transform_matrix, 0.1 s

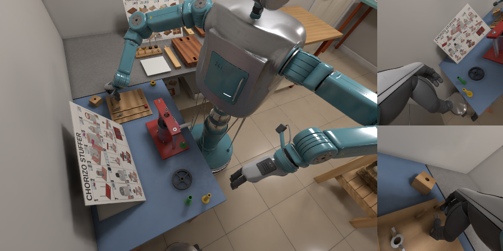R 472 -475 13, 0 0 -100, 14 -99 0, 14, tips 17 26 106, 17 68 108, 6 43 74. L 450 332 301, 0 0 -100, -91 42 0, 52, tips 15 -13 124, 21 -80 125, 4 -80 125. Base. Camera 730 286 840, -45 -33 -83, -70 71 10
right matrix: 0.990 0.142 0.001 0.472 0.142 -0.990 0.003 -0.475 0.002 -0.003 -1.000 0.013; gripper: 0.014; thumb: 0.017 0.026 0.106; index: 0.017 0.068 0.108; middle: 0.006 0.043 0.074
left matrix: -0.418 -0.908 -0.001 0.450 -0.908 0.418 0.001 0.332 -0.001 0.001 -1.000 0.301; gripper: 0.052; thumb: 0.015 -0.013 0.124; index: 0.021 -0.080 0.125; middle: 0.004 -0.080 0.125
base: 0.000 0.000 0.000

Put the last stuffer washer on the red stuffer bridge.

right matrix: 0.990 0.142 0.002 0.472 0.142 -0.990 0.002 -0.475 0.002 -0.002 -1.000 0.008; thumb: 0.017 0.027 0.106; index: 0.017 0.068 0.107
left index: 0.021 -0.081 0.125; middle: 0.004 -0.081 0.125
